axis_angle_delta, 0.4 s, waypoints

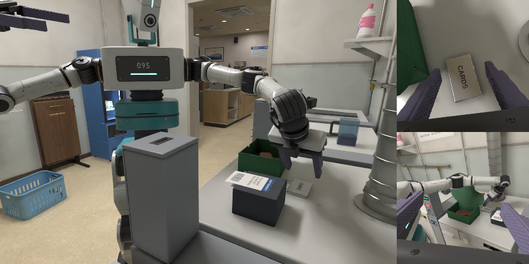R 356 -214 1343, 3 99 -15, 94 -8 -32, 128. L 521 467 928, -37 49 -79, 80 60 0, 73. Base. Camera 1065 62 1206, -95 16 -26, 17 99 -1

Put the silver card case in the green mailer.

right position: 0.0 0.0 0.0
left position: -1.0 0.9 -4.6; rotation: 0.12 0.14 0.98 2.3
base: 0.0 0.0 0.0
